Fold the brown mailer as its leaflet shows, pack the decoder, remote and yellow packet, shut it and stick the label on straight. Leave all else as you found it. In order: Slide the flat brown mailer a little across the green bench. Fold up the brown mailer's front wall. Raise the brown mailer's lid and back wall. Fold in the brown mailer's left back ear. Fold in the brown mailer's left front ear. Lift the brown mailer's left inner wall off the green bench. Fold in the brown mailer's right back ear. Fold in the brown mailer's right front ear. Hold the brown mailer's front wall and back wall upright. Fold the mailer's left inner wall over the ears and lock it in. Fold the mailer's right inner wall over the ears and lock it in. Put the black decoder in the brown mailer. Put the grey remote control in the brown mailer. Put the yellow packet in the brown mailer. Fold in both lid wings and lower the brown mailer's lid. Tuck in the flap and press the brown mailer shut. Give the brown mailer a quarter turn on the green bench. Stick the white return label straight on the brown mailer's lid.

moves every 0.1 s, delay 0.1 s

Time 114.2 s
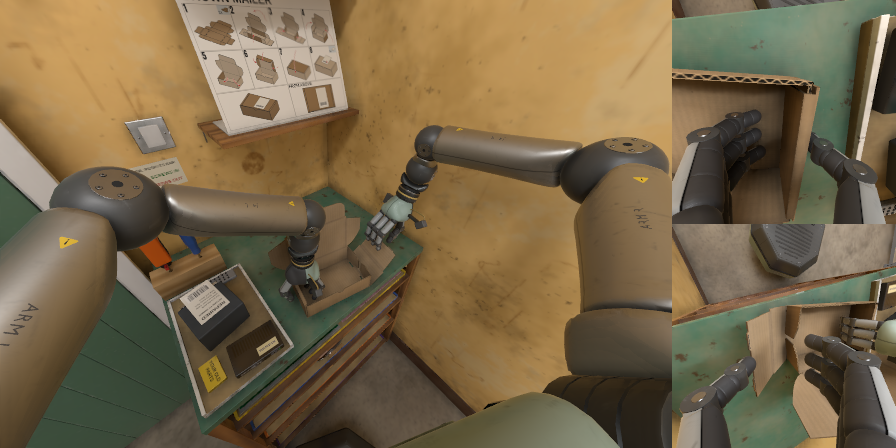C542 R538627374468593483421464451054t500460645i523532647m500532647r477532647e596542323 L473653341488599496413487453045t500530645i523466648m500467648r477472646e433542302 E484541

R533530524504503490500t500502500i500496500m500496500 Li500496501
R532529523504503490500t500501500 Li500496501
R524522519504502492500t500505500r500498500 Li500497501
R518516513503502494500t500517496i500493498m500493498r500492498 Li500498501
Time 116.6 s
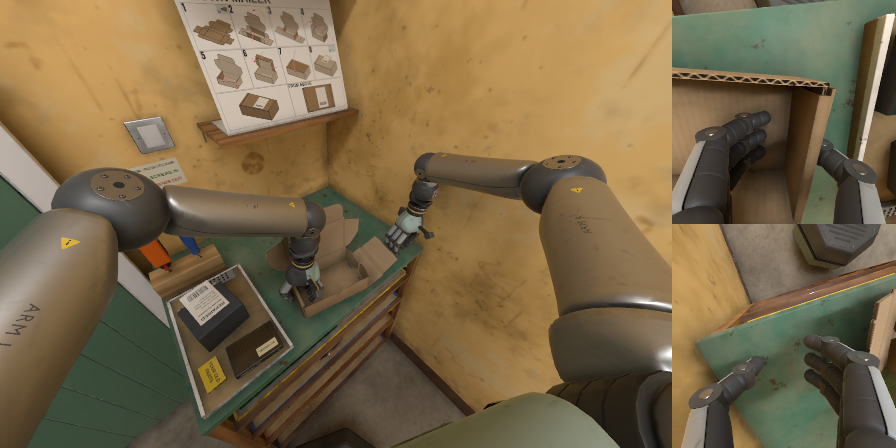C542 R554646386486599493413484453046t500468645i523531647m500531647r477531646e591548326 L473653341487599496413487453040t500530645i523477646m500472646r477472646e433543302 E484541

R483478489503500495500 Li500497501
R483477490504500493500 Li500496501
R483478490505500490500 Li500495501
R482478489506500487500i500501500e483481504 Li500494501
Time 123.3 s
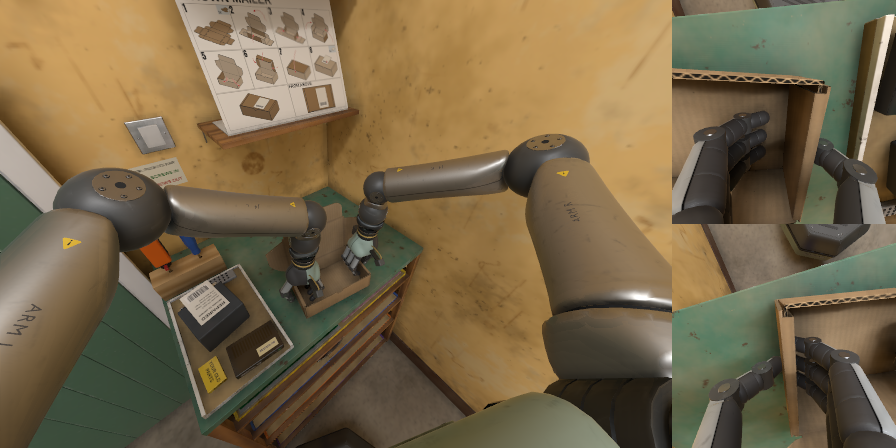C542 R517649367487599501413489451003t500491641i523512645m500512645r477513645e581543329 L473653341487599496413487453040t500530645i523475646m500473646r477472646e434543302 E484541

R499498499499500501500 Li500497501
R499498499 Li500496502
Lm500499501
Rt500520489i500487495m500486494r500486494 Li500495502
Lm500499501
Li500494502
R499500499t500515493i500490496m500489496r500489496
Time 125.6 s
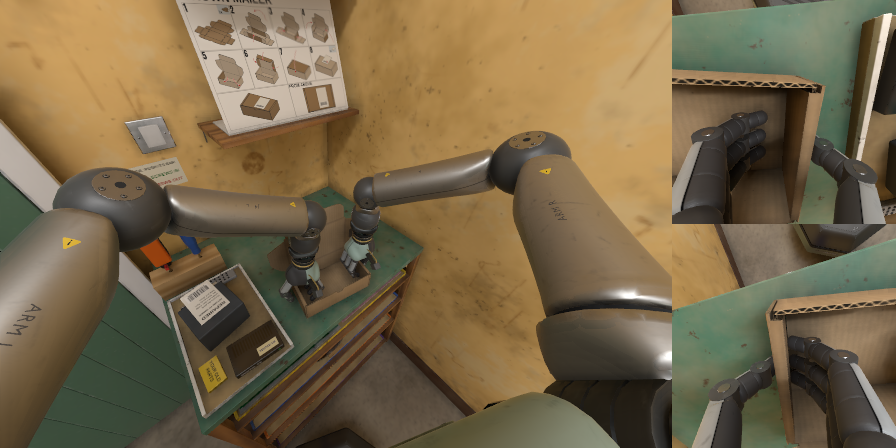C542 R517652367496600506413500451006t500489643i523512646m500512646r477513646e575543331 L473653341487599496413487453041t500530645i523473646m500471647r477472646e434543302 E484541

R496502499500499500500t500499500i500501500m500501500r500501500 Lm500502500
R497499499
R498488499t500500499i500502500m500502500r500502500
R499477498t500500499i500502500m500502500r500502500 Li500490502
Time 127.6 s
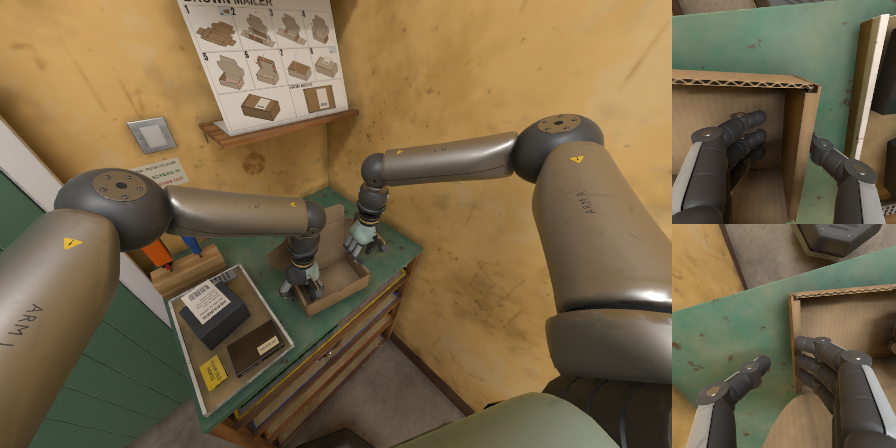C542 R520638371495600505413498450028t500475645i523521644m500521646r477522647e579536330 L473653342487599496413487453040t500530645i523471647m500472647r477472646e434543303 E484541

R502511500m500504502 L501503499
R502505500i500507505m500504502 L501497499
R502498499i500507505m500504502 L501489499i500492501
R503492496m500501501 L500478500i500495500
R503486491i500506503m500499499 L499470498i500505498
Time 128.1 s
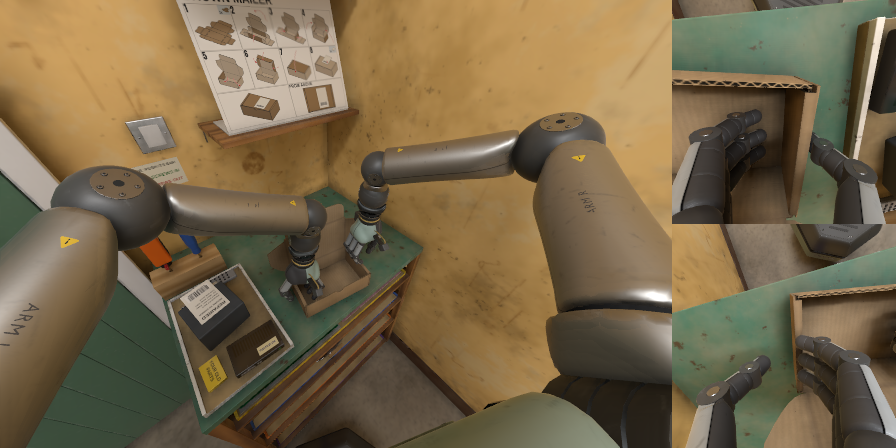C542 R521637370496600505413499450032t500475645i523524648m500525648r477522647e580535328 L473650341486599496413486453040t500530645i523464648m500472647r477472646e434540301 E484541

R503481486i500501500m500498499 L499466497i500507498
R503482485i500497498 L498467495501500500500i500507499
R502490491i500496497 L494472489503499497500e479479491
R501497497 L490480483506499493500
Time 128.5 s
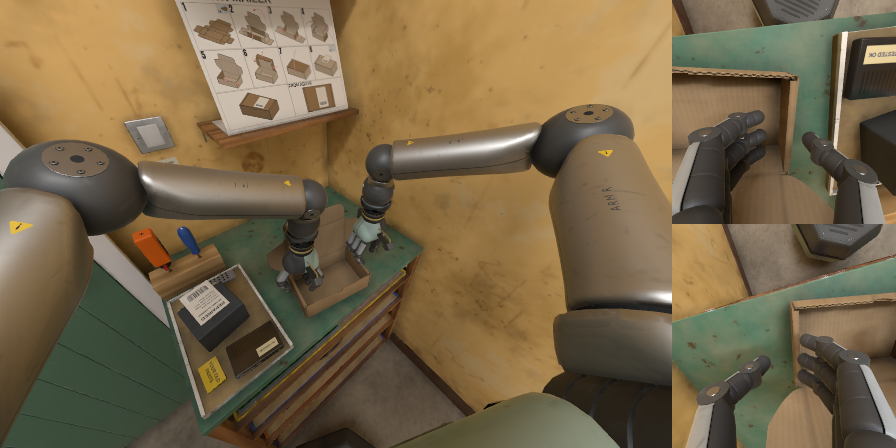C542 R522630365496600507413500450030t500475645i523525648m500523647r477522647e584532326 L473636340487599498413487453040t500530645i523471647m500472647r477472646e428530298 E484541

L489486483507499493500
R498499499 L491490486505499494500
L495495492
L499498496
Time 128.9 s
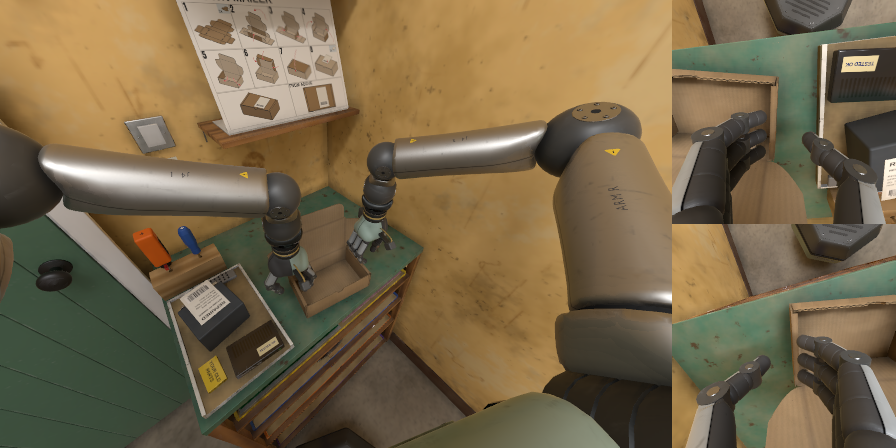C542 R523630365496600506413500450030t500475645i523523647m500523647r477522647e585532326 L469630334496600506413500450040t500530645i523472647m500472647r477472646e415527294 E484541

L501500499500500500500
hold
hold
L499499498
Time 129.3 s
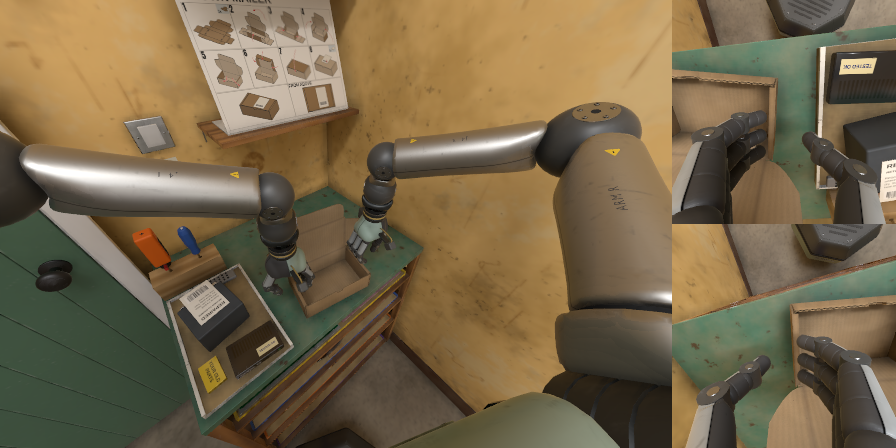C542 R523630365496600506413500450030t500475645i523523647m500523647r477522647e584532325 L469631334496600506413500450040t500530645i523472647m500472647r477472646e414527294 E484541

hold
L499499498
hold
hold
R500494501502493500500e498494499 L493501491499514500500t500502500i500498500m500498500r500498500
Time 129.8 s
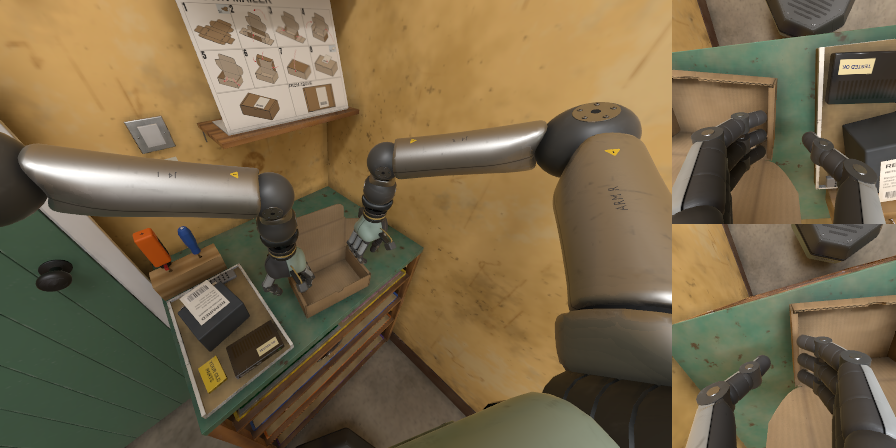C542 R523630365496600506413500450030t500475645i523523647m500523647r477522647e585532325 L469630334496600506413500450040t500530645i523472647m500472647r477472646e414527294 E484541

R501488503504486500500 L486503483498528500500t500505500i500495500m500494500r500495500
R502486504505482500500 L482504477498534499500t500508500i500491500m500491500r500492500
R502487504504482499500 L481505475498535499500t500511500i500489500m500489500r500489500e478494488
R503488506504483499500 L482505473498535499500t500512500i500488500m500488500r500488500e480494487
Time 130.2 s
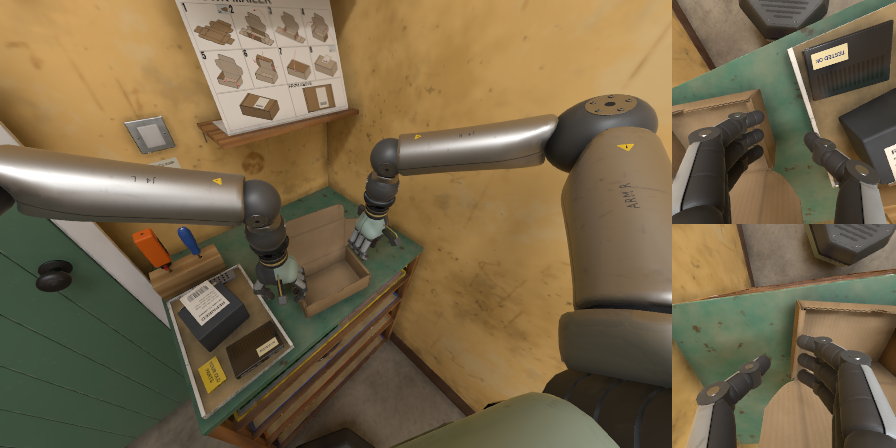C542 R524626367495599511427504431030t500475645i523523647m500523647r477522647e587528323 L462633325499600504400500495055t500537645i523464647m500464647r477464646e406524289 E484541

R504489507504483500500 L482507471498534500500t500513500i500488500m500488500r500488500e481495488
R504489507504482500500 L483508468498534500500t500513500i500488500m500488500r500488500e480497488
R504489506505482500500 L484509468498534499500t500513500i500488500m500488500r500488500e483499489
R503489507505483500500 L484512470497534500500t500511500i500490500m500490500r500490500
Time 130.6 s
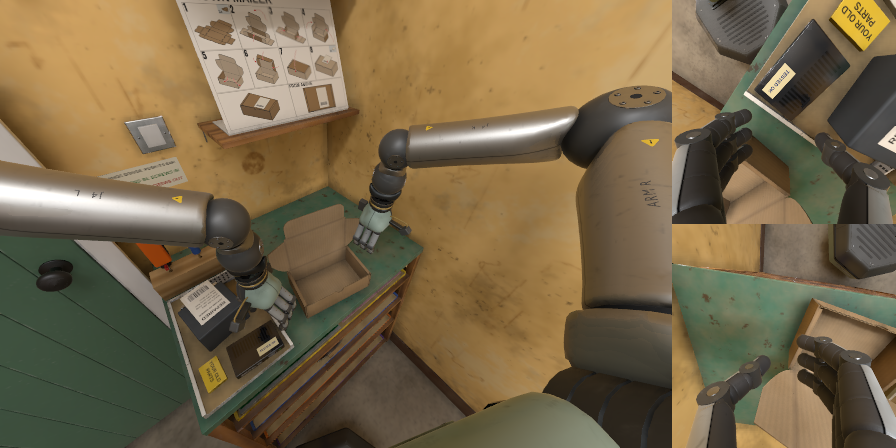C542 R525622370492599515445508417030t500475645i523523647m500523647r477522647e590526321 L456635314501600502408501539079t500549645i523452647m500452647r477452647e398522284 E484541

R503489507505483500500e507501497 L486513475498532500500t500508500r500493500
R503489507504483500500e509506498 L491511484498525500500
R504490507504483500500 L495507492499516500500
R504490508505483500500 L498504497499509500500
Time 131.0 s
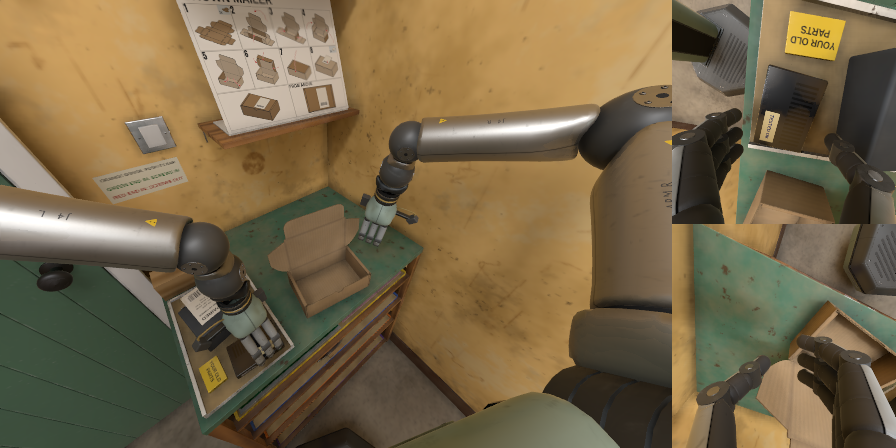C542 R527617375487597519471515405030t500475645i523523647m500523647r477522647e594527319 L451641305502600498433503575096t500558645i523444647m500444647r477443647e395523282 E484541

R503489507505482500500 L499502498
R503489506504483500500 L500500498500502500500
R502490507504483500500 L499500498
R502490507505483499500 L499500499500502500500
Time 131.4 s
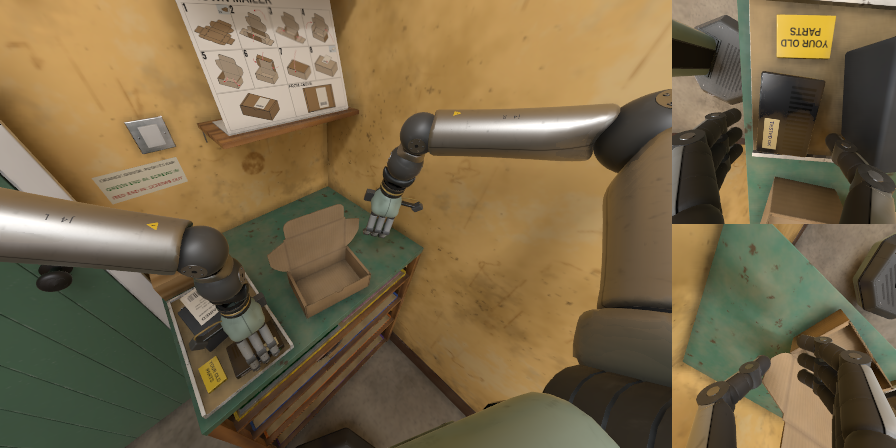C542 R528613378482596521494521402030t500475645i523523647m500523647r477522647e598526317 L451641305502600497437503578097t500558645i523444647m500444647r477443647e395524283 E484541

R501490507505482499500 L499501499500502500500
R500490506504483500500e504506500 L499501499500502500500
R500490505504483500500 L499500498500502500500
R498490505505482500500 L500500498500502500500
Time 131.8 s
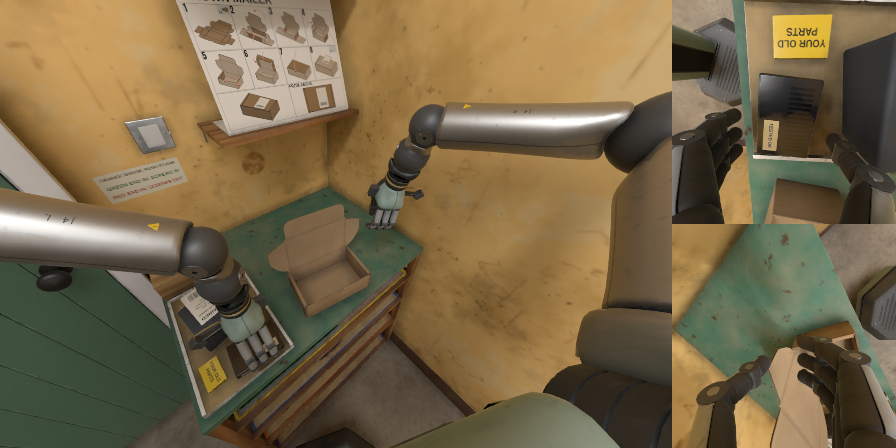C542 R529609381477595522519527406030t500475645i523523647m500523647r477522647e600527316 L450642305502600497439503579097t500558645i523444647m500444647r477443647e395524283 E484541

R496490504505483500500 L500500499500502500500
R496494501502490500500 L499500499
hold
hold
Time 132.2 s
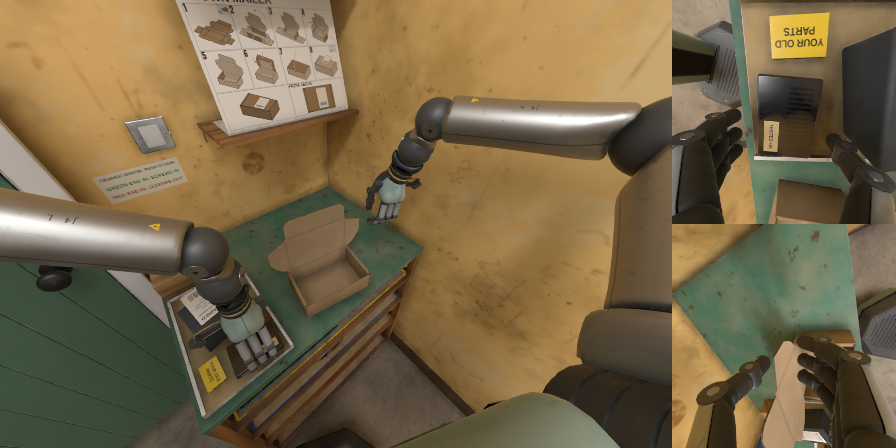C542 R527606383473594522537531413030t500475645i523523647m500523647r477522647e600527316 L450642305501600497441503581097t500558645i523444647m500444647r477443647e395524283 E484541

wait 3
L500500499
R500499499
hold
L500499499
R500499498
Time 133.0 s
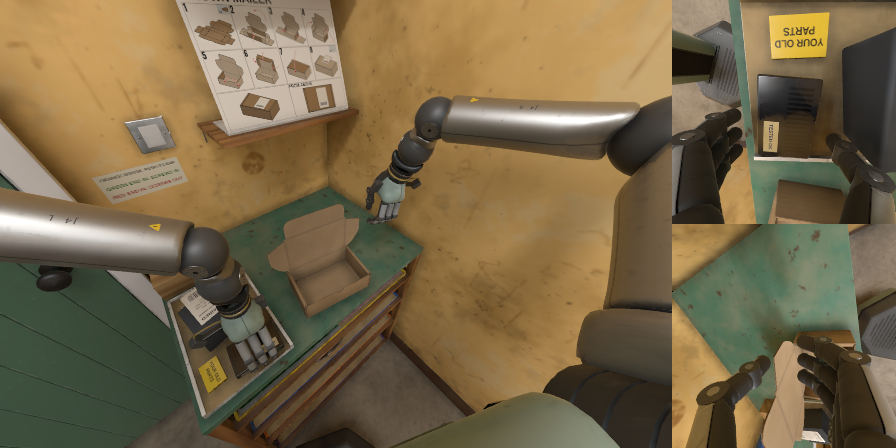C542 R528606383473594522537531412030t500475645i523523647m500523647r477522647e600527315 L451642305502600497441504581097t500558645i523444647m500444647r477443647e395524283 E484541

hold
L498504498
L495513496
L494518495
L496517497
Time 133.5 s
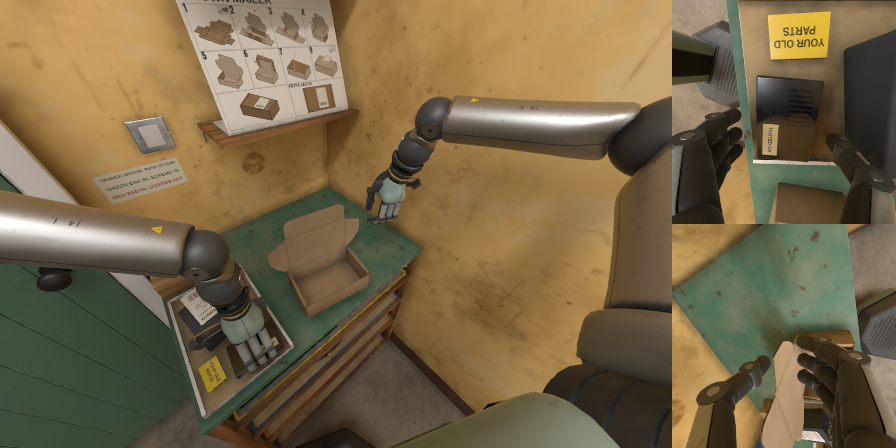C542 R528606383473594522537531412030t500475645i523523647m500523647r477522647e600527315 L449646304501600497441504581097t500558645i523444647m500444647r477443647e394527284 E484541

L499512498e498513504
Le498509502
hold
hold
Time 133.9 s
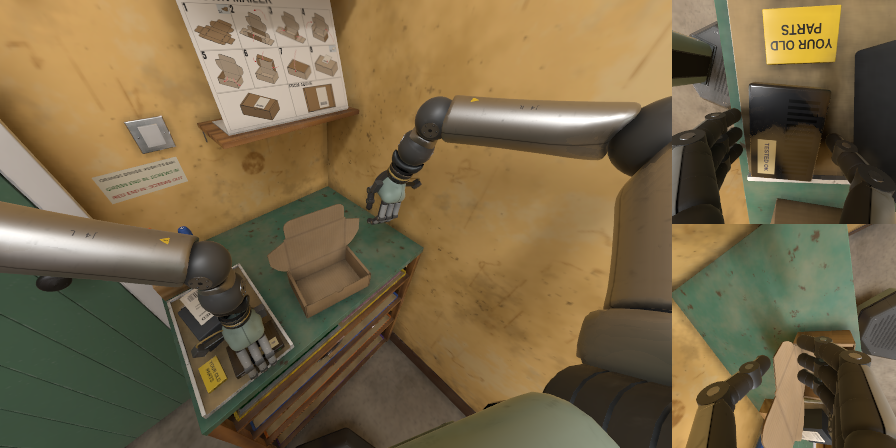C542 R528606383473594522537531412030t500475645i523523647m500523647r477522647e600527315 L449650304502600497441504581097t500558645i523444647m500444647r477443647e394531285 E484541

Lt500495500i500502500m500502500r500503500
Lt500494500i500506500m500506500r500507500
Li500509500m500509500r500510500
Li500504500m500504500r500505500
Li500504500m500504500r500505500
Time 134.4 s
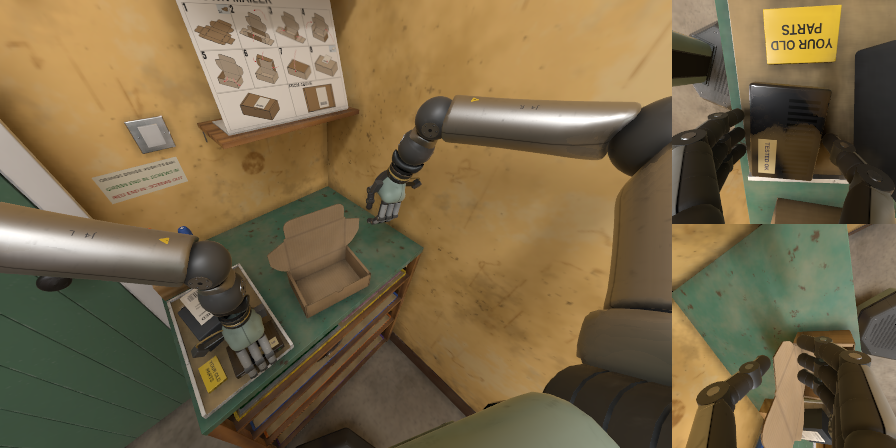C542 R528606383473594522537531412030t500475645i523523647m500523647r477522647e600527315 L449650304502600497441504581085t500553645i523451647m500451647r477452647e394531285 E484541

Li500503500m500503500
Lt500497500
Lt500496500
Lt500499500i500500499m500500499
Lt500495500i500502500m500502500r500503500
Lt500488500i500506500m500506500r500506500
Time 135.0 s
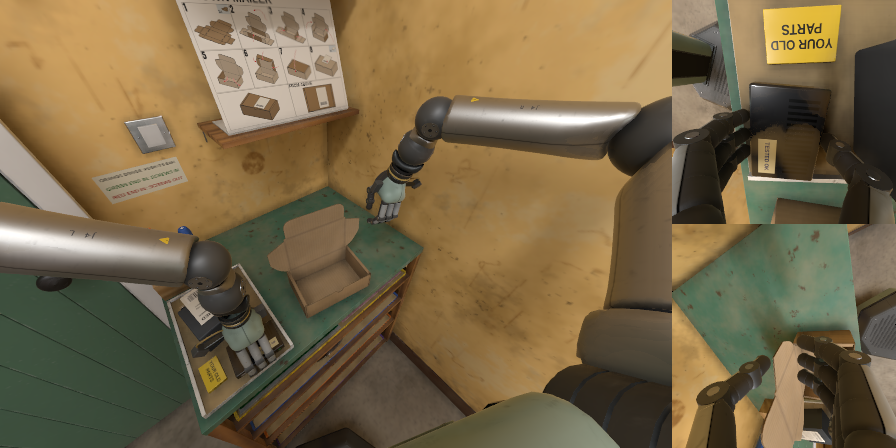C542 R528606383473594522537531412030t500475645i523523647m500523647r477522647e600527315 L449650304502600497441503581078t500550645i523454647m500454647r477454647e394531285 E484541

Lt500482499i500509500m500509500r500510500
Lt500486499i500507500
Lt500489500m500506500r500508500
Lt500492500i500504500m500505500r500506500
L500500499t500494500i500503500m500503500r500505500
Lt500496500i500502500r500504500
Lt500497500m500502500r500503500
L499500499t500495500r500504500
Lt500489500i500505500m500505500r500507500
Lt500483499i500508500m500508500r500510500
Lt500481498i500509499m500509499r500510499
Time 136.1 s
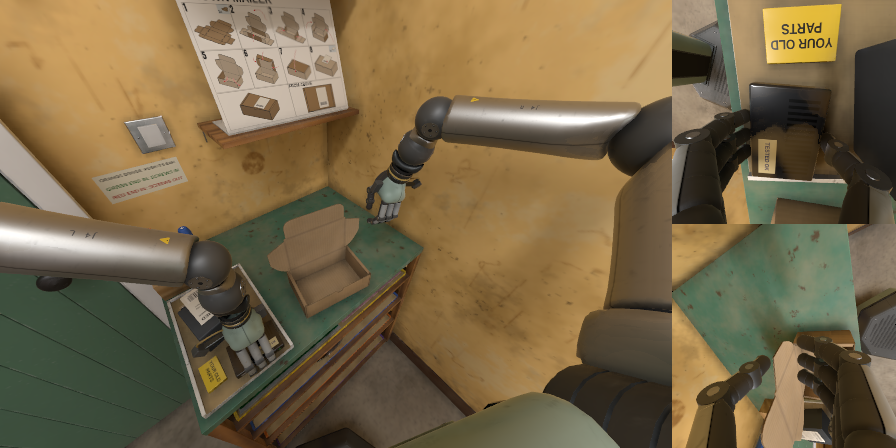C542 R528606383473594522537531412030t500475645i523523647m500523647r477522647e600527315 L449650304502600497441504581075t500549645i523456647m500456646r477456647e394531285 E484541

Li500510499m500510499r500511499
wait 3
L500492499
L500483499
L500472498
L499462498
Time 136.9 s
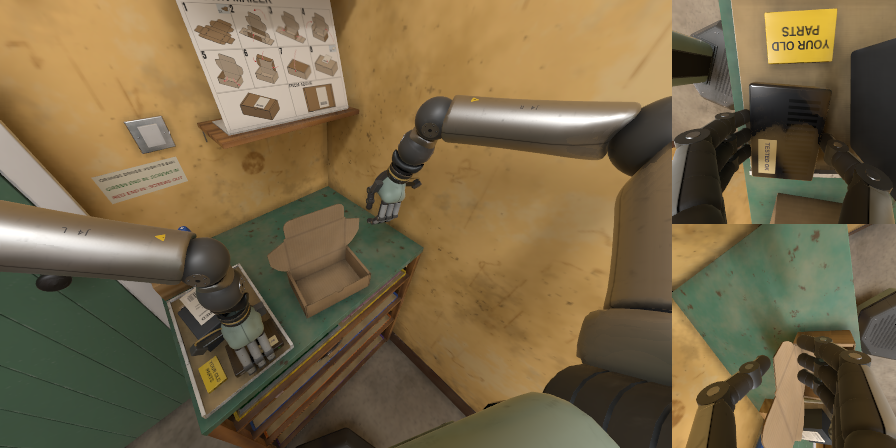C542 R528606383473594522537531412030t500475645i523523647m500523647r477522647e600527315 L449645304502600497441504581075t500549645i523456647m500456646r477456647e393527282 E484541

L500458499500499500500e497473484
L502459503500496500500e500475486
L510467514500486500500e508484496
L520476527501475499500e517493508
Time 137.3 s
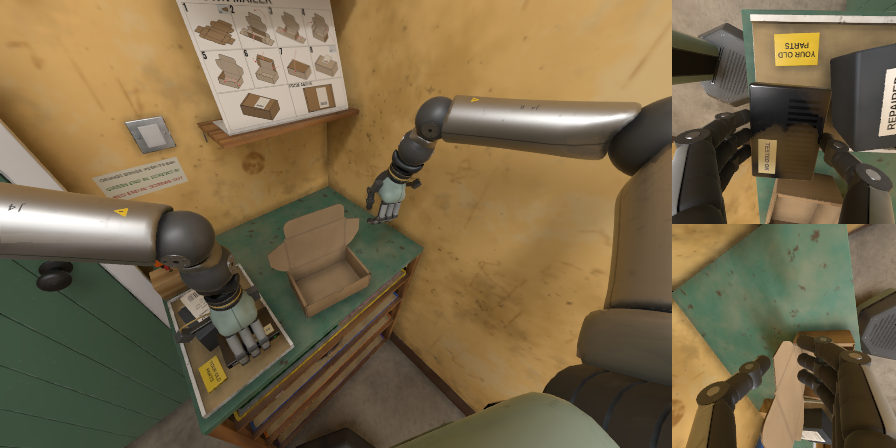C542 R528606383473594522537531412030t500475645i523523647m500523647r477522647e600527316 L450628305502600497437503577075t500549645i523456647m500456646r477456647e393517277 E484541

L529487535501470499500e526501519
L534494537501468500500e532507525
L536499536501469500500e535511526
L537501536501469500500e537513525
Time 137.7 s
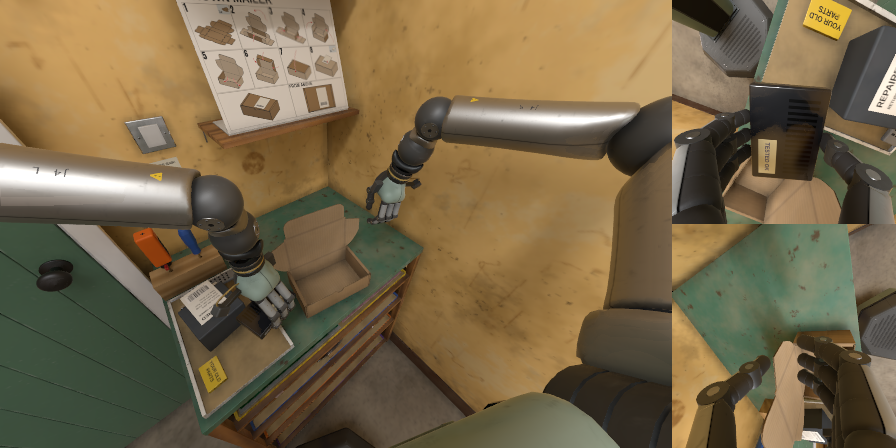C542 R528606383473594522537531412030t500475645i523523647m500523647r477522647e600527315 L463624320503600499409503542075t500549645i523456647m500456646r477456647e406518286 E484541

L537503536501468499500e539516524
L537504537502468499500
L537506537502469500500
L536509536502469500500
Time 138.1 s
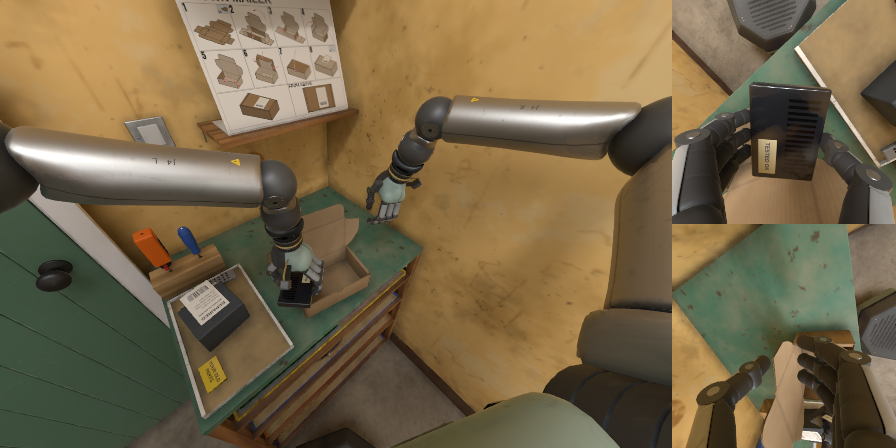C542 R528606383473594522537531412030t500475645i523523647m500523647r477522647e600527315 L481626339502600501401503490075t500549645i523456647m500456646r477456647e424526296 E484541

L535512536502468500500
L530516533502471499500
L518523521501481499500
L504529508501492500500
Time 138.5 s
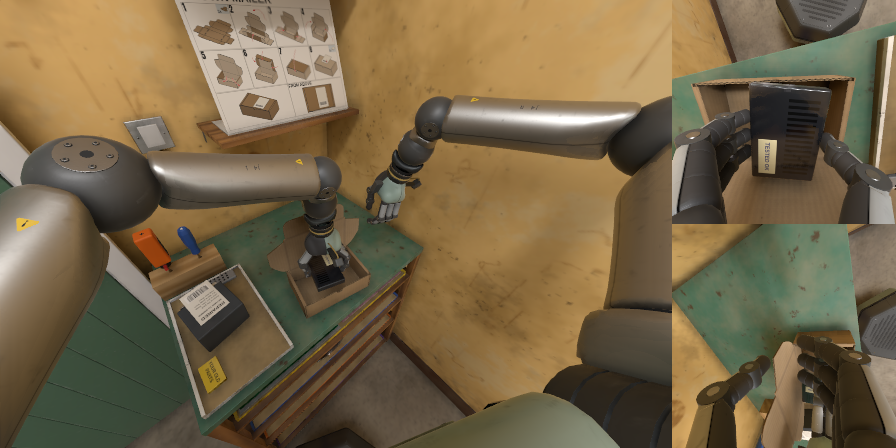C542 R527606383473594522537531412030t500475645i523523647m500523647r477522647e599527315 L494634352502600503413503451075t500549645i523456647m500456646r477456647e441538301 E484541

R498498498 L496531501e507520504
L496529500e505518503
L498527500e504517502
L499524500
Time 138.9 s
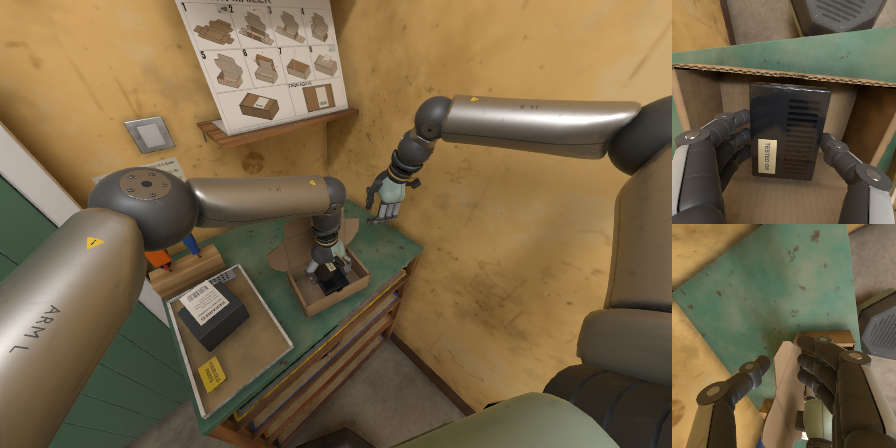C542 R527606383473594522537531412030t500475645i523523647m500523647r477522647e600527315 L494646353501600504414503450075t500549645i523456647m500456646r477456647e443545302 E484541

L499517499
L499510499t500486500i500507500m500507500r500508500
L498504498t500495500i500502500m500502500r500503500
Lt500501500i500499500m500499500r500499500
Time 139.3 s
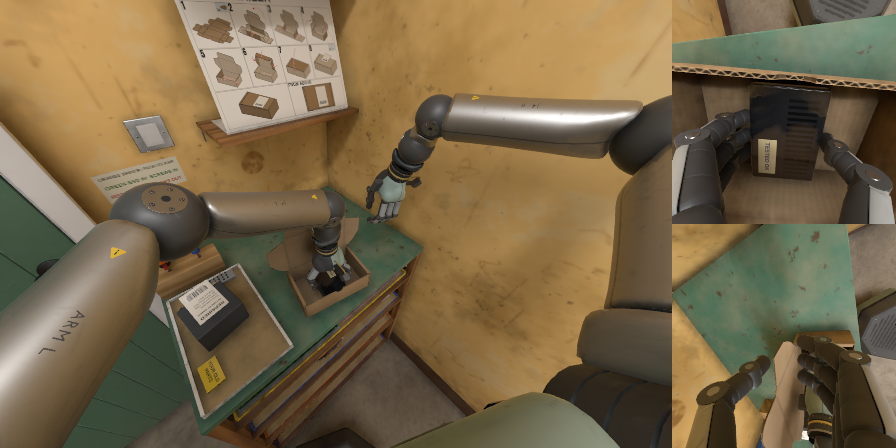C542 R527605383473594522537531412030t500475645i523523647m500523647r477522647e600526315 L494653353501600504413503450075t500549645i523456647m500456647r477456647e444548302 E484541

hold
Lt500501500i500499500m500499500r500499500
Lt500501500i500499500m500499500r500499500
Lt500503500i500497500m500497500r500497500
Lt500507500i500493500m500493500r500493500
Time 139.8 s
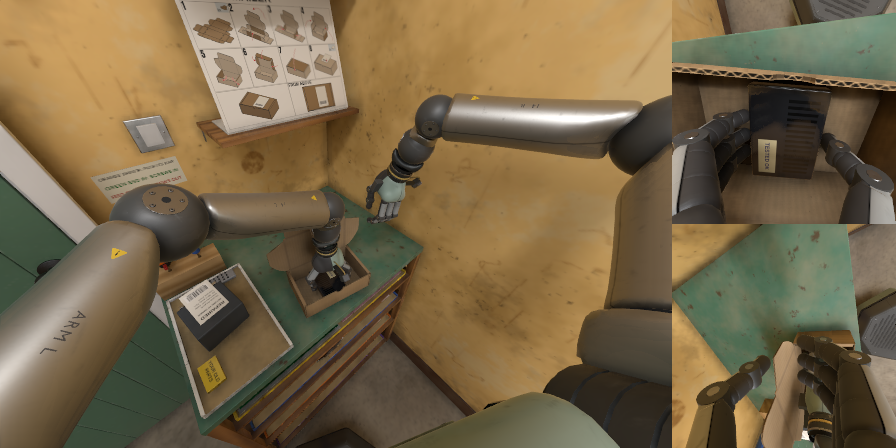C542 R527606383473594522537531412030t500475645i523523647m500523647r477522647e600526315 L493653353501600504413503450080t500551645i523453647m500453647r477454647e444548303 E484541

Lt500505500
Lt500502500
hold
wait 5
L499492499
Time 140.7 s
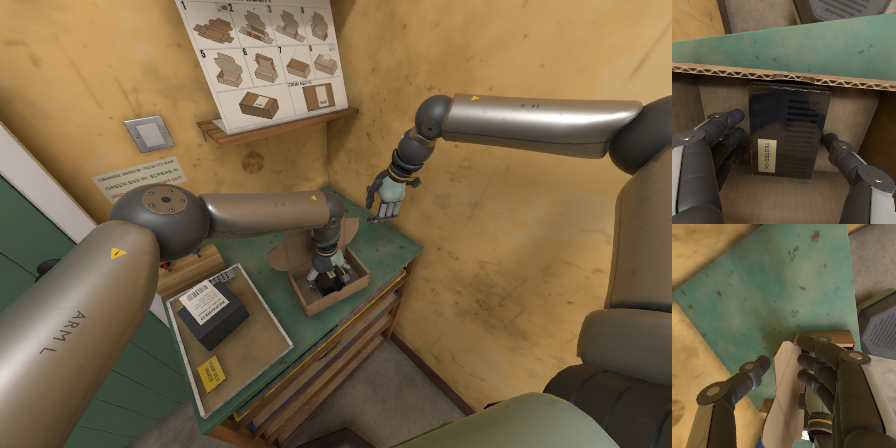C542 R527606383473594522537531412030t500475645i523523647m500523647r477522647e600526315 L493653353501600504413503450090t500555645i523447647m500447647r477448647e444548303 E484541

L500483499
L500472498
L500466497
L499469498
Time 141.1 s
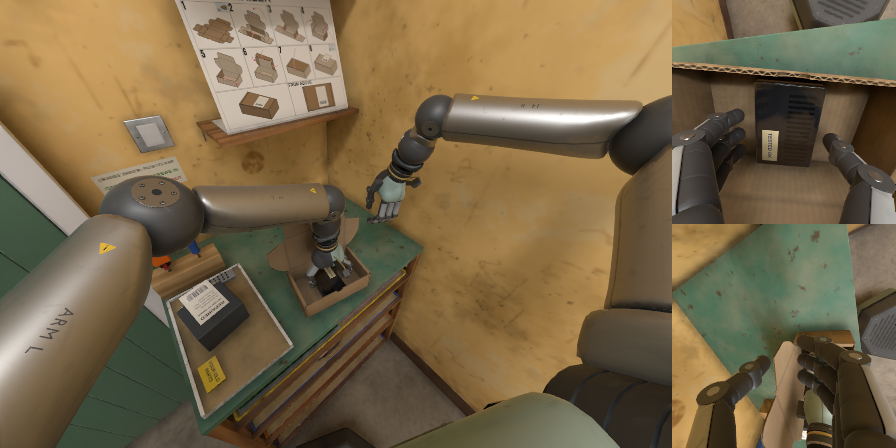C542 R527606383473594522537531412030t500475645i523523647m500523647r477522647e600526315 L494644353501600504413503450090t500555645i523447647m500447647r477448647e442542302 E484541

L499477498
L499488498
hold
hold
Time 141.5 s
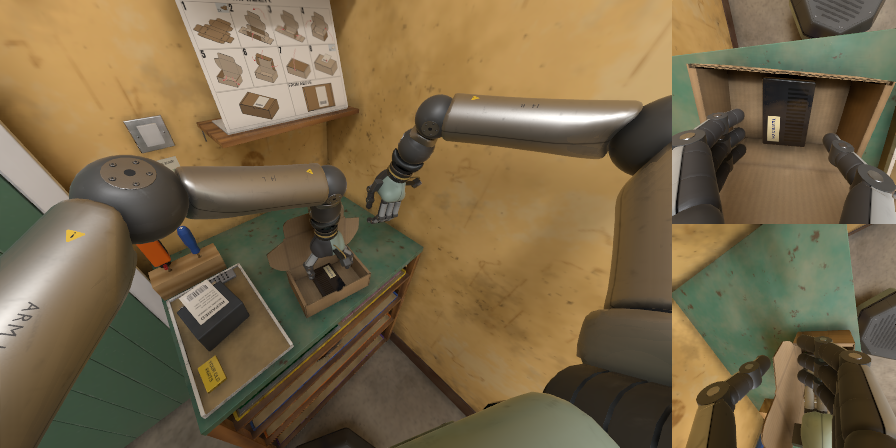C542 R527606383473594522537531412030t500475645i523523647m500523647r477522647e600526315 L493636353501600504413503450090t500555645i523447647m500447647r477448647e442539301 E484541

hold
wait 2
Lt500503500i500497500m500497500r500497500
Lt500515498i500484498m500484498r500484498
Lt500532492i500469493m500469493r500467492
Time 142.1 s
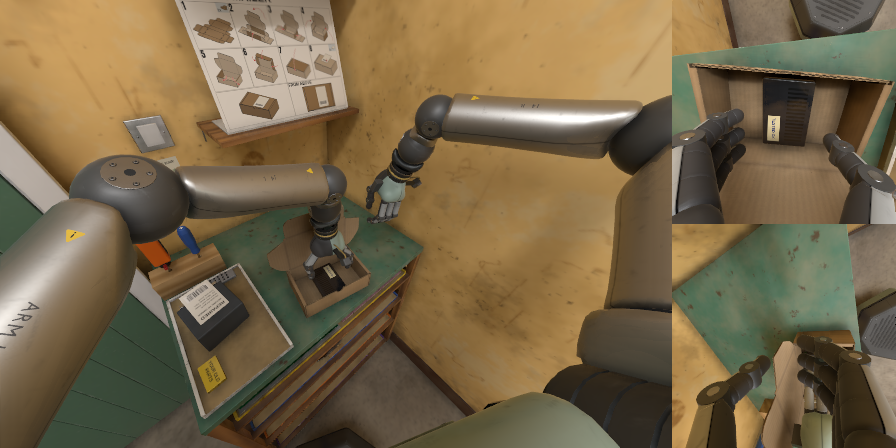C542 R527606383473594522537531412030t500475645i523523647m500523647r477522647e600526315 L493636353501600504413503450097t500558645i523443647m500443647r477443647e442539301 E484541

Lt500539484i500458484m500458484r500462486
Lt500534483r500466484
Lt500522486i500480488m500480488r500479487
Lt500512491i500491494m500491494
